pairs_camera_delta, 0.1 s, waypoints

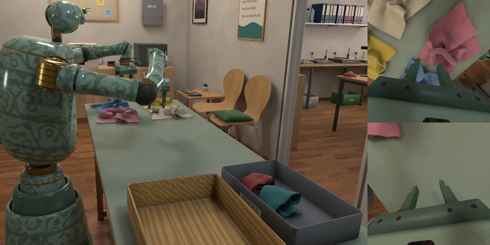R -123 -77 1484, -5 92 38, 98 -3 22, 53. L -309 -190 1795, 2 97 23, -71 18 -68, 44. Base. Camera 469, 2 -96 -28

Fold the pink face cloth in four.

R: position x=-50 y=-8 z=+60 rotation rx=+1.5 ry=+2.2 rz=+1.3 grip=-9 | L: position x=-6 y=+18 z=+26 rotation rx=-0.5 ry=+4.9 rz=+1.1 grip=-7 | base forward=+0 left=+0 turn_left=+0.0
